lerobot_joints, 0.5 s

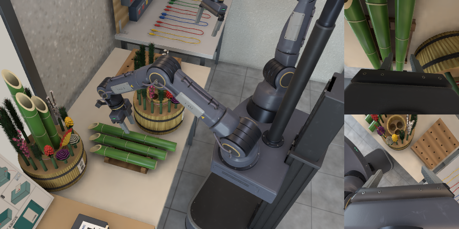R joints -45 7 -43 91 1 77 -64, 429 -205 422, 13 28 -95, 91 -41 0, 110. L joints -6 62 -23 64 4 74 8, 537 232 100, -33 -9 -94, 26 -97 0, 47. Torso joints 525. Base. Camera -61 873 1142, 34 -58 -74, -84 -54 3
{"right_j1.pos": -45.3, "right_j2.pos": 6.7, "right_j3.pos": -42.7, "right_j4.pos": 91.1, "right_j5.pos": 0.5, "right_j6.pos": 76.9, "right_j7.pos": -64.4, "right_grip.pos": 100, "left_j1.pos": -5.7, "left_j2.pos": 62.3, "left_j3.pos": -23.3, "left_j4.pos": 63.9, "left_j5.pos": 3.9, "left_j6.pos": 73.6, "left_j7.pos": 8.0, "left_grip.pos": 43, "t1.pos": 525.4, "forward.pos": 0.0, "left.pos": 0.0, "turn_left.pos": 0.0}

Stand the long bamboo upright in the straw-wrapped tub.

{"right_j1.pos": -45.3, "right_j2.pos": 6.7, "right_j3.pos": -42.7, "right_j4.pos": 91.0, "right_j5.pos": 0.5, "right_j6.pos": 76.9, "right_j7.pos": -64.4, "right_grip.pos": 100, "left_j1.pos": -3.4, "left_j2.pos": 67.2, "left_j3.pos": -22.6, "left_j4.pos": 62.6, "left_j5.pos": 4.4, "left_j6.pos": 69.5, "left_j7.pos": 7.8, "left_grip.pos": 43, "t1.pos": 525.4, "forward.pos": 0.0, "left.pos": 0.0, "turn_left.pos": 0.0}
